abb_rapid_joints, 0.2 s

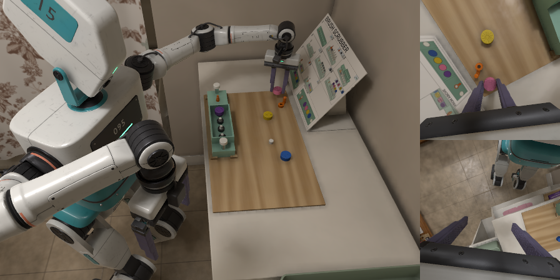R joints 142 37 -113 98 -49 96 -126, 400 -184 284, 0 0 -100, 0 100 0, 128. L joints 74 77 -65 61 -98 96 -100, 419 646 54, 0 1 -100, -99 -12 0, 36. Torso joints 274. Base. Camera 641 -458 926, -30 61 -73, 91 42 -2
T_ROB_R: MoveAbsJ [142.2,37.5,-113.4,97.9,-49.2,96.3,-125.9], vmax, fine, tool0;
T_ROB_R: g_MoveTo 128.0;
T_ROB_L: MoveAbsJ [74.0,76.7,-65.2,61.1,-98.0,96.0,-99.9], vmax, fine, tool0;
T_ROB_L: g_MoveTo 36.1;
Set_torso [274.1];
Set_base [0.0,0.0,0.0];

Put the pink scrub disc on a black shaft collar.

T_ROB_L: MoveAbsJ [74.4,84.2,-63.1,79.7,-93.9,100.8,-88.7], vmax, fine, tool0;
T_ROB_L: g_MoveTo 26.1;
Set_base [-0.1,0.0,0.0];
